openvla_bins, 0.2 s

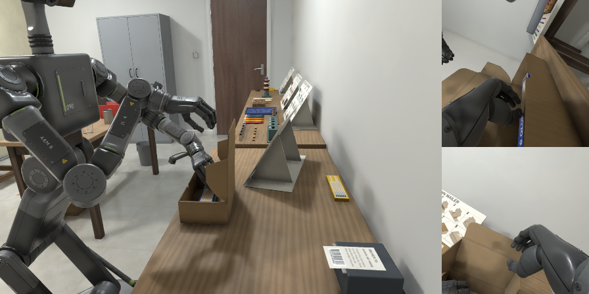R -46 -67 943, 54 73 41, 84 -44 -32, 26, tips 15 26 124, 21 67 126, 4 68 125, -13 68 121, -27 70 110. L -37 140 1094, 53 84 -13, 6 12 99, 8, tips 13 -36 124, 21 -59 125, 4 -59 125, -13 -60 122, -27 -61 109. Base. Camera 535, -4 -95 -31

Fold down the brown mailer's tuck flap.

157 118 129 123 132 136 70 128 128 128 128 128 128 128 128 128 128 128 128 128 128 128 128 128 128 128 128 128 73 127 128 128 128 128 128 128 128 128 128 128 128 128 128 128 128 128 128
